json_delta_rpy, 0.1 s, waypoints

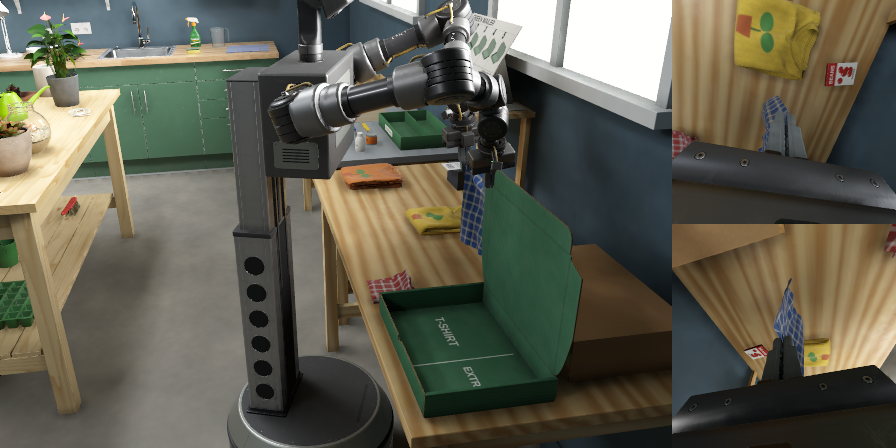R 531 -61 1056, 3 31 -95, -93 -34 -14, 2. L 467 113 1058, 10 12 -99, 93 34 14, 2. Base. Camera 459 -1657 1658, -19 89 -41, 98 20 -2

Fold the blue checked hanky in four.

{"right": {"position": {"x": -6.3, "y": -2.9, "z": -3.0}, "rotation": {"roll": -0.7, "pitch": -0.3, "yaw": -0.1}, "grip": 0.00}, "left": {"position": {"x": -6.6, "y": -1.9, "z": -1.4}, "rotation": {"roll": 5.0, "pitch": 1.9, "yaw": 0.9}, "grip": 0.04}, "base": {"forward": -0.1, "left": 0.0, "turn_left": 0.0}}
